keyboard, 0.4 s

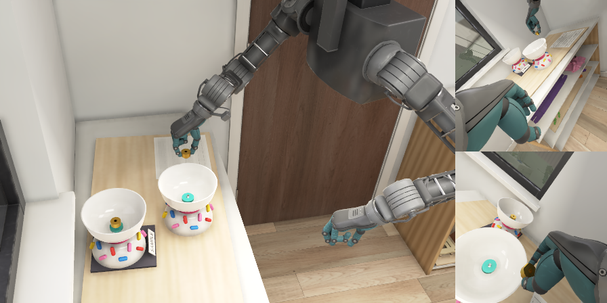R -89 958 1172, 0 100 0, -94 0 -35, 13, tips 15 26 124, 15 63 126, 7 45 63, -10 44 55. L 340 971 846, 0 100 0, 97 0 -23, 30, tips 15 -25 124, 23 -69 126, 6 -69 125, -10 -40 66. Base. Camera 1183, 3 63 78, 100 -4 0

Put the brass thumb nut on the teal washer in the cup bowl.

R> d8 f38 s45 q5 x13
